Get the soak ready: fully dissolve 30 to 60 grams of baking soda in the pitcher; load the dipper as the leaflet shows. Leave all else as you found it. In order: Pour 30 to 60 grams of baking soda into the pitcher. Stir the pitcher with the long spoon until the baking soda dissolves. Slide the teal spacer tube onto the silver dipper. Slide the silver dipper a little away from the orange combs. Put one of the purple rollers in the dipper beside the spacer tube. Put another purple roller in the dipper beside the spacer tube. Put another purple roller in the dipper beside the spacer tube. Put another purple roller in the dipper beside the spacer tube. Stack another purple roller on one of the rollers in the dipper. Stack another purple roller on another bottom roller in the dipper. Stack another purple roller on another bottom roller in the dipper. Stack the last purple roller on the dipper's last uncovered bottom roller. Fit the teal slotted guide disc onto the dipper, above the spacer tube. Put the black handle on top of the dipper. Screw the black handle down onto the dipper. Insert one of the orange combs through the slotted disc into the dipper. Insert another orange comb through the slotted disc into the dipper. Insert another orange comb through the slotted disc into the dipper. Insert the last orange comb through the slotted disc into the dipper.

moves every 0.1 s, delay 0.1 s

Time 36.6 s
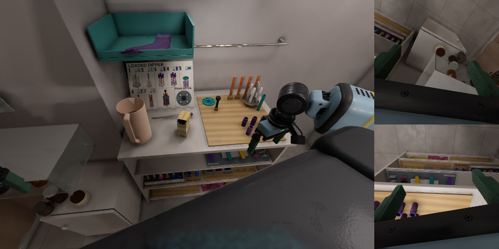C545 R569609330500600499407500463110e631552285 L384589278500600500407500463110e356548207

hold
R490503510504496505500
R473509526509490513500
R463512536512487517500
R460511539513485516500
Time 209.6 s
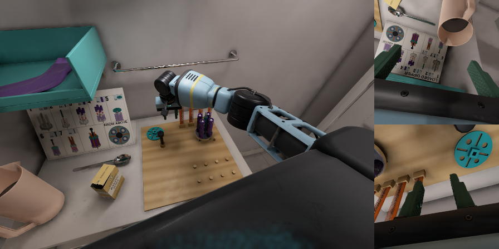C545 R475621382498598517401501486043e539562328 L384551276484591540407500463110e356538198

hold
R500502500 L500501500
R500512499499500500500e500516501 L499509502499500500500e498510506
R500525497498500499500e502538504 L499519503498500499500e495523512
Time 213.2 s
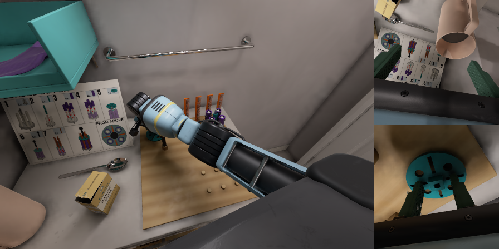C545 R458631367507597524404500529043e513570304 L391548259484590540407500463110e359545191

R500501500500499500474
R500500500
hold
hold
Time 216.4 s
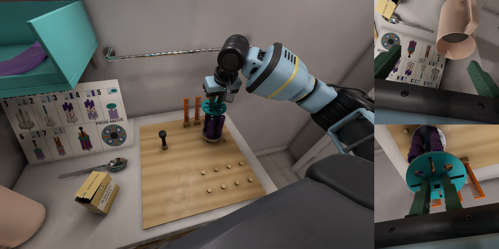C545 R524584362494597525403500476021e594555316 L391548259484590540407500463110e359545191

R505510502
R501508501
R500505500
hold
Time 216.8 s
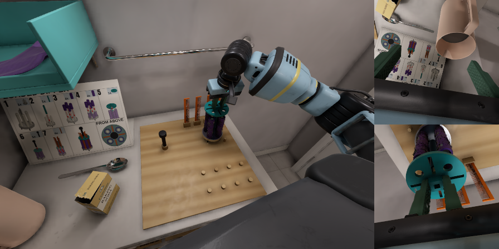C545 R526588363494597525403500477021e596556315 L391548259484590540407500463110e359545191

R500501500
hold
hold
hold
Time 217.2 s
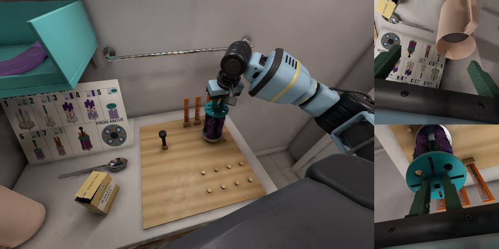C545 R526588363494597525403500477021e596556315 L391548259484590540407500463110e359545191

R500502500
R500504500
R500505500
R500505500
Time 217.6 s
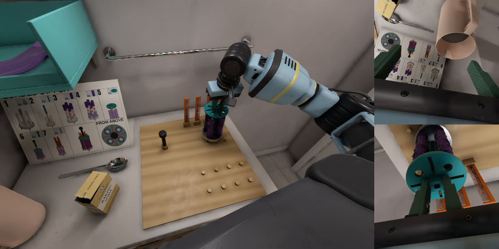C545 R526589363494597525403500477021e596556315 L391548259484590540407500463110e359545191

R500505500
R500505500
R500505500
R500506500
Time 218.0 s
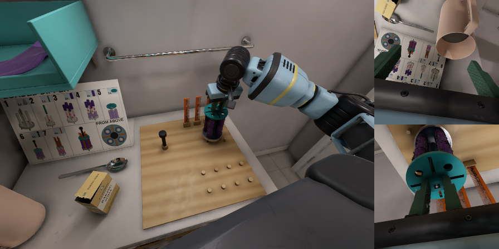C545 R526592363494597525403500477021e596558314 L391548259484590540407500463110e359545191

R500505500
R500505500
hold
R500502500
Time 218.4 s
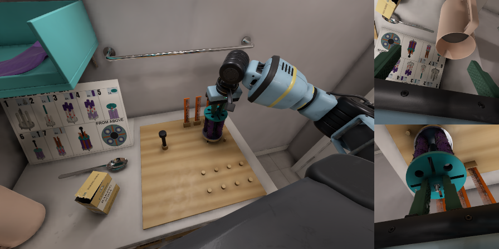C545 R526594363494597525403500477021e597558314 L391548259484590540407500463110e359545191

hold
R500500500
hold
hold
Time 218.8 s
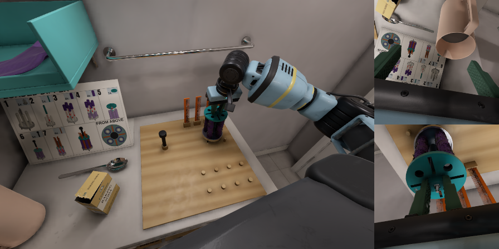C545 R526594363494597525403500477021e597558314 L391548259484590540407500463110e359545191

hold
hold
hold
R500500500500500500515
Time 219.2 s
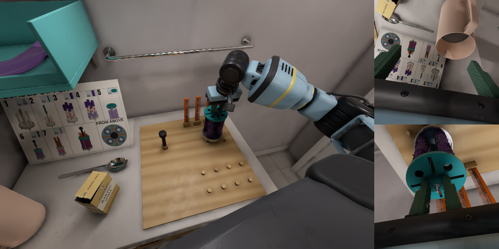C545 R526594363494597525403500477021e597558314 L391548259484590540407500463110e359545191

hold
hold
hold
hold
